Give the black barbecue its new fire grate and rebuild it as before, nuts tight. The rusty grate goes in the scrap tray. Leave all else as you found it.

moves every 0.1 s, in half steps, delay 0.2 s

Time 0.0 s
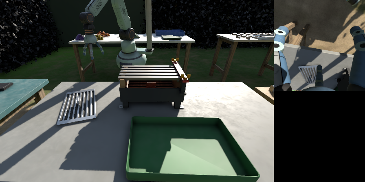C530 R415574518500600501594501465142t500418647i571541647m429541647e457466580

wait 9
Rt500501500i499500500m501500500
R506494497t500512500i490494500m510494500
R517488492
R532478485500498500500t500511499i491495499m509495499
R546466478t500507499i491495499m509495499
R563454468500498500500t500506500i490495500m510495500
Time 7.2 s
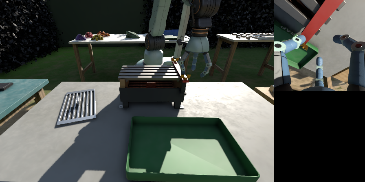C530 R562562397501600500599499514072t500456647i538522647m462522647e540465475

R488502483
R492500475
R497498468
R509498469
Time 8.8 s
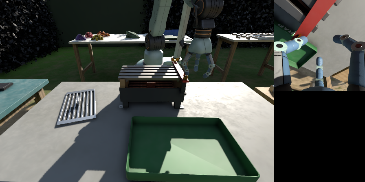C530 R565563397501600500599499515069t500461646i538522647m462522647e541466474

R479500472t500494501
R493502465t500493501
R505500464
R519500472t500496500
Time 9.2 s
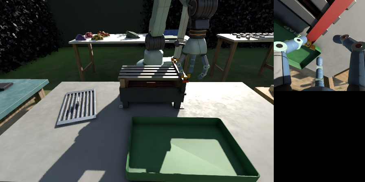C530 R559562394501600500599499514070t500460646i538522647m462522647e540466473

R530500483
R535500495
R533498507t500503500
R526500521
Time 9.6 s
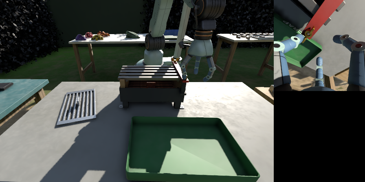C530 R563563388501600500599499514075t500451647i538522647m462522647e541469467

R517500530t500506500
R503500536t500507499
R488500541t500507499
R477500528
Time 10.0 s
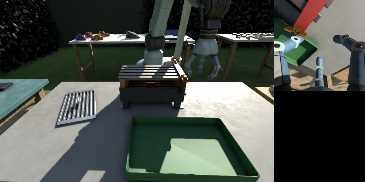C530 R568562392501600500599499515074t500453647i538522647m462522647e542468469

R468500515
R466500501t500498501
R467500489t500496501
R476500476t500494501
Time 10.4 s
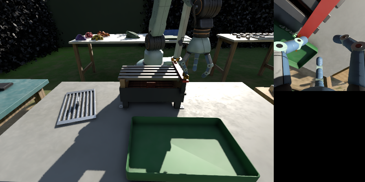C530 R564562397501600500599499515068t500461646i538522647m462522647e540465474

R487502467t500493501
R501502464t500493501
R515500467
R528498479
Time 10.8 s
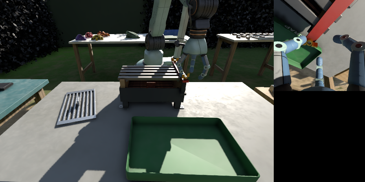C530 R559562392501600500599499514072t500457647i538522647m462522647e540467472

R533500491
R534500505t500502500
R531500517t500504500
R519500528t500505499
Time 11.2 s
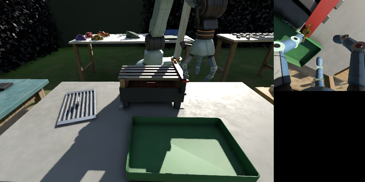C530 R565562388501600500599499514076t500451647i538522647m462522647e542469467

R507500535t500507499
R492500539t500507499
R481498532
R470500517
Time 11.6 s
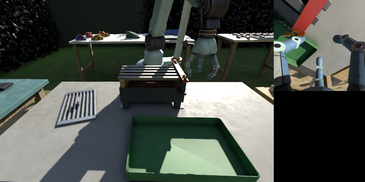C530 R568562394501600500599499515072t500456646i538522647m462522647e542467471

R463500505t500498500
R467500491t500496501
R472500477t500495501
R485500468t500494501
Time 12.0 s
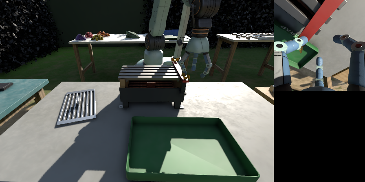C530 R562562397501600500599499514069t500461646i538522647m462522647e540465475

R497500466t500494501
R513500469
R524500476t500497500
R531500487
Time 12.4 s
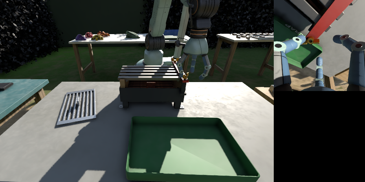C530 R559562391501600500599499514072t500456647i538522647m462522647e540467471

R534500499t500501499
R531500515t500504500
R522500526t500506500
R511500533t500507500
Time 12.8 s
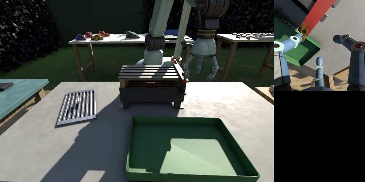C530 R566562389501600500599499514076t500450647i538522647m462522647e542469467

R498500538t500507499
R483498535
R472500523
R465502507
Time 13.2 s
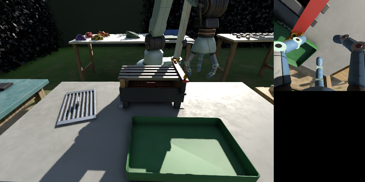C530 R567562395501600500599499515071t500458646i538522647m462522647e542467472

R464502495t500497501
R472500481t500496501
R480500474t500494501
R490500481
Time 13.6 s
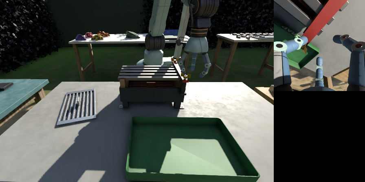C530 R561562397501600500599499514069t500461646i538522647m462522647e540465475

R497500492
hold
Rt500501500
Rt500505495i495497493m505497493
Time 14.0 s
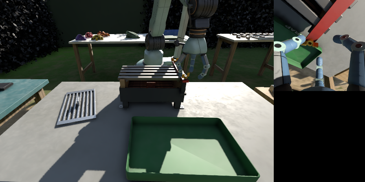C530 R559562393501600500599499514072t500455647i538522647m462522647e539466472

R498500500t500510492i490494486m510494486
R496498500t500512487i490494487m510494487
R494498497t500512490i491495492m509495492
R490498497
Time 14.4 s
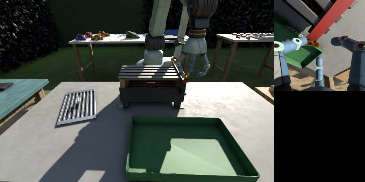C530 R558562393501600500599499514055t500463641i530517637m470517637e539466472

R488498497500498500500i495497499m505497499
R486498497t500502500i496498500m504498500
R486496497t500499502i498499499m502499499
R486496497t500501499i490494495m510494495
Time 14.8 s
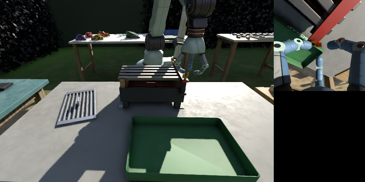C530 R556561392501600500599499515038t500473633i523513633m477513633e539466472

R488498497500498500500t500503499i499500500m501500500
R490498497t500503499
R492498497
R494498497
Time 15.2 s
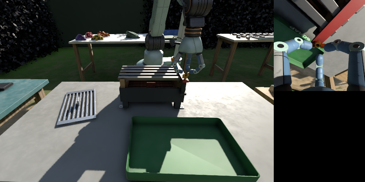C530 R553561392501600500599499516029t500474632i518511631m482511631e538466472

hold
hold
hold
R500508502500504500500
R500514502500506500500
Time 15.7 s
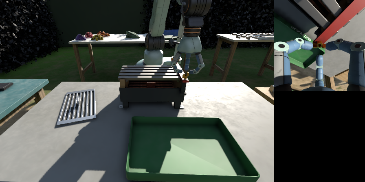C530 R552560391501600500599499516033t500475633i521512632m479512632e538466472

R502520502500506500500
R502524500
R500522500
R500516500
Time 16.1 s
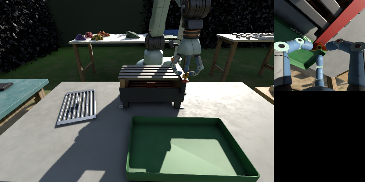C530 R552563392501600500599499512033t500475633i521512632m479512632e538467471

R500508500
hold
hold
Rt500505500i496497500m504497500
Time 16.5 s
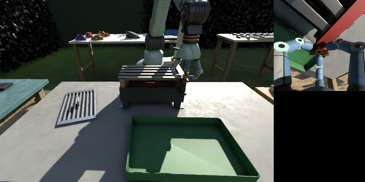C530 R553567392501600500599499512033t500475633i521512632m479512632e538467470

hold
hold
Rt500504500i496498500m504498500
Ri496498500m504498500
Rt500504500i496498500m504498500
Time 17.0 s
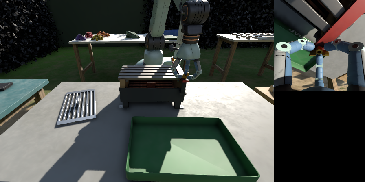C530 R553567392501600500599499512025t500479633i518510632m482510632e538467470

Rt500504500i496497500m504497500
Rt500504500i496497500m500499500
Rt500504500i496498500m499500500
Rt500505500i500501500
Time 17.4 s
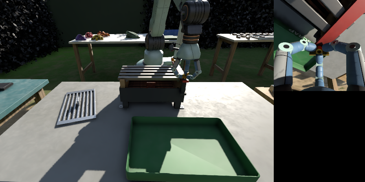C530 R553566392501600500599499512016t500484633i513508633m486508633e538467470

Rt500501498i498499498m503498498
Rt500503496i494496495m508495495
Rt500506495i490494493m512493493
Rt500507495i489494493m512493492
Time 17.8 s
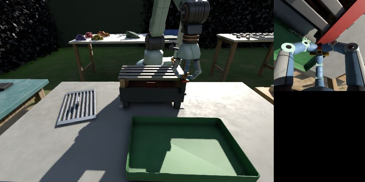C530 R552566392501600500599499512014t500487634i512507633m485509633e538467470

Rt500505497i493497496m508496495
hold
hold
R500494500
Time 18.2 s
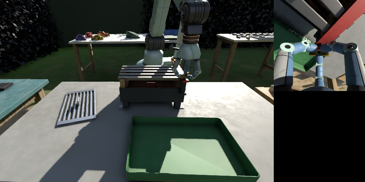C530 R553567392501600500599499512011t500487632i510505632m487508632e538467470

R500488500
R500484500
R500482500
R500482500
R500486500
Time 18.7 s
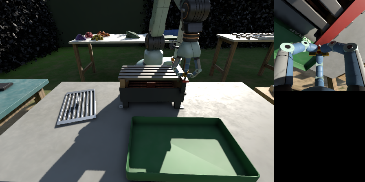C530 R553564392501600500599499512011t500487632i510505632m487508632e538467471

hold
hold
hold
R508494499
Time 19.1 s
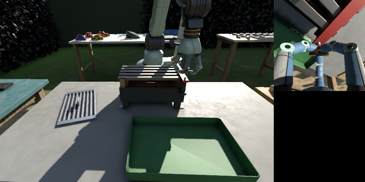C530 R553561392501600500599499512011t500487632i510505632m487508632e538466472

R518490498m507495495
R531484495
R541482494
R557494491
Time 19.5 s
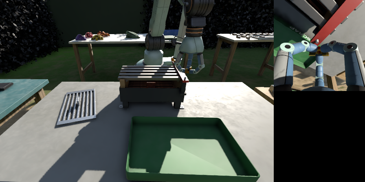C530 R555560391501600500599499512011t500487632i510505632m487508632e539466472

R569514488
R582536486
R592554484500500500500
R594564485m508495495
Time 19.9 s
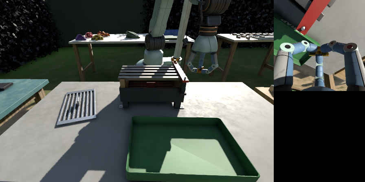C530 R569561389501600500599499512011t500487632i510505632m487507632e542468468

R592570484500500500500t500506496i492496495m509494494
R588574486t500507496i491496494m510493493
R582576488i491495494
R569580488
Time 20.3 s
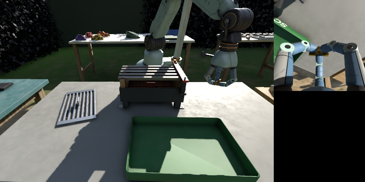C530 R587573386500600501599500512011t500487632i510505632m487507632e552477458

R559584489
R547584490
R537584493
R522576496
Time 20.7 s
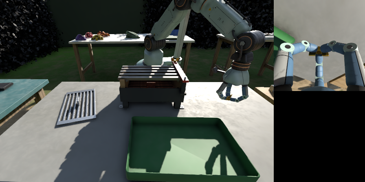C530 R604593383500600501599500512011t500487632i510505632m487507632e562488449

R512564497
R504546498
R502528500500500500500t500505497i494497496m507495495
R500512502
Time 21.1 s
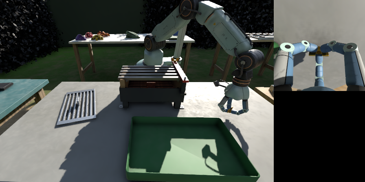C530 R608609382500600501599500512011t500487632i510505632m487507632e568498444

R500502500
hold
hold
R500504500
R500508500
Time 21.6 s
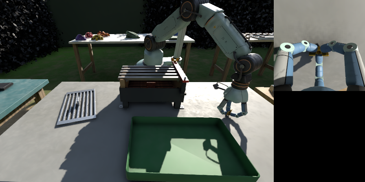C530 R608612382500600501599500512011t500487632i510505632m486507632e569500443

R500510500
R500508500
hold
R500502500
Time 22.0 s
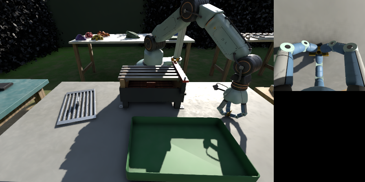C530 R608613382500600501599500512011t500487632i510505632m486507632e569501442

hold
hold
Rt500504498i496498498m506497497
Rt500501499i498499499m502499499
Rt500499500i501500500m499500500
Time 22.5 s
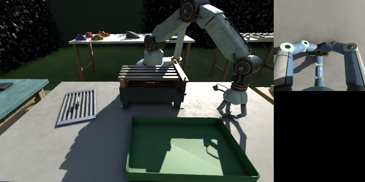C530 R608614382500600501599500512011t500487632i510505632m486507632e569501442

Rt500497500i502502500m497501500
Rt500495500i504503500m496502500
Rt500482500i517510500m486509500
Rt500480506i525515513m476514514
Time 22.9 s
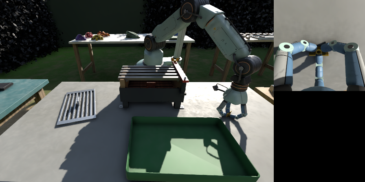C530 R608614382500600501599500512015t500484633i512506632m484508633e569501442

Rt500478513i520512513m481512514
Rt500485512m486509512
R500512502i513508508m486509508
Ri513507506m486509506
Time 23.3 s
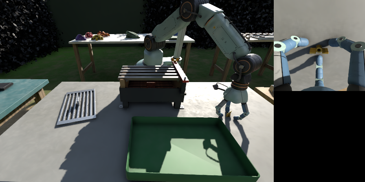C530 R608612382501600500599499512051t500464639i528516640m473515640e569500442

Rt500491503i513508505m486509505
Rt500493501i513508504m486509504
Rt500495499i513508503m486508502
R500524502i513508502m486508502
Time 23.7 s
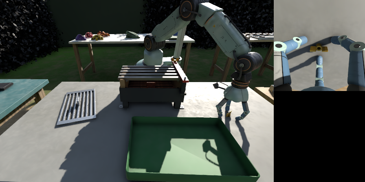C530 R608610382501600500599499512065t500458646i534520646m466520647e568500443

R500516502t500500501i513507502
R500504502
R502480504i510505501m490506501
R500452504m494503500
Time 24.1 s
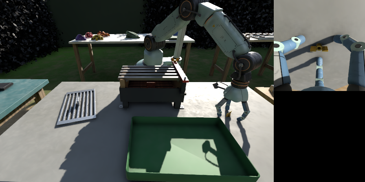C530 R608610382502600500599498512077t500455645i541524648m459524648e568499443

R493424513i494496498m505497498
R483414529i491495498m509495498
R471422550m509495498
R461434569i495497499
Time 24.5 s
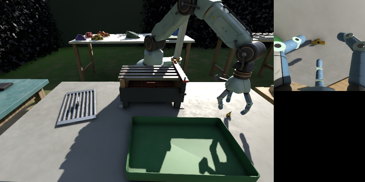C530 R607598384501600500599499512083t500456646i545526648m455526648e566493447

R456438582
R452440588
R449440590502498500500
R449440592
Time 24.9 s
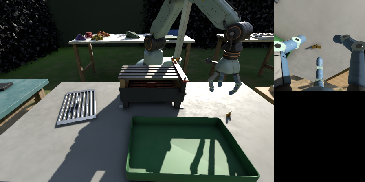C530 R599583400501600500599499512073t500456646i538522646m461522646e558477460

R449440592
R449440592
R449440592
R451442592502498502500
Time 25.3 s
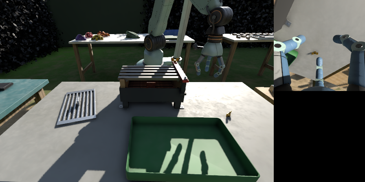C530 R588569420501600500599499513073t500456646i538522646m461522646e545464479

R451448590
R452454588
R452462584
R457474578
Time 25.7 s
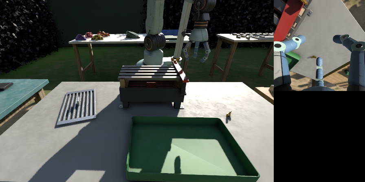C530 R577557440500600499599500514073t500456646i538522646m461522646e530457500

R466494563
R476512546
R485522527502498500500
R495520510
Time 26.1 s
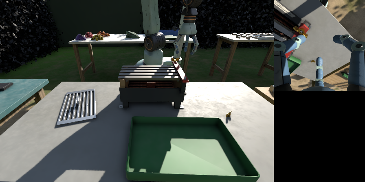C530 R569553455500600500599500514073t500456646i538522646m461522646e517458517

R500512502
R500504500
hold
hold
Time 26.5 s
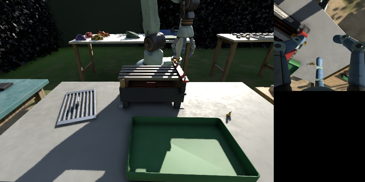C530 R568557458500600500599500515073t500456646i538522646m461522646e516458518

R500506496500506500500
R499514494502510502500
R492522495
R488528497500504500500
R484520497
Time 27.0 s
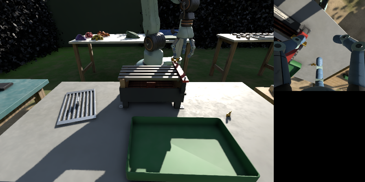C530 R567558457500600501599500512073t500456646i538522646m461522646e517458517

R484510495
R485504491
R485500485
R490500475
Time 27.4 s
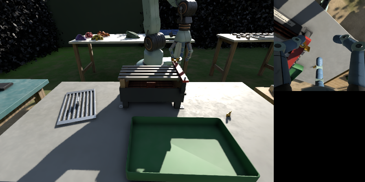C530 R564563456500600501600500509073t500456646i538522646m461522646e519457517

R497500470
R507500467
R519500472
R528500483
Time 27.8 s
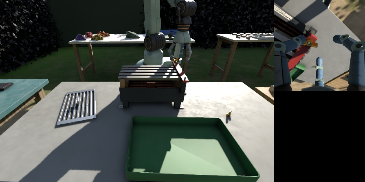C530 R562563452500600501600500509072t500456646i538522646m461522646e522457516

R533500495t500502500
R531500509
R528500519t500504500
R517500528t500505500
